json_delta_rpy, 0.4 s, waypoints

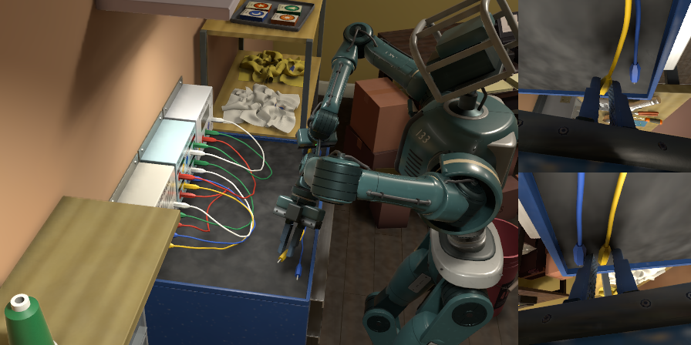R 394 -277 19, 19 -56 -81, 95 31 1, 22. L 407 216 45, 22 54 -81, -92 38 0, 13. Base. Camera 319 1377 1082, 11 -81 -57, -99 -15 3

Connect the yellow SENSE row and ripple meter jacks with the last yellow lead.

{"right": {"position": {"x": 0.0, "y": 0.0, "z": -3.0}, "rotation": {"roll": 0.1, "pitch": 0.0, "yaw": 0.1}}, "left": {"position": {"x": -0.2, "y": 0.1, "z": -0.2}, "grip": 0.00}, "base": {"forward": -0.1, "left": 0.0, "turn_left": 0.0}}
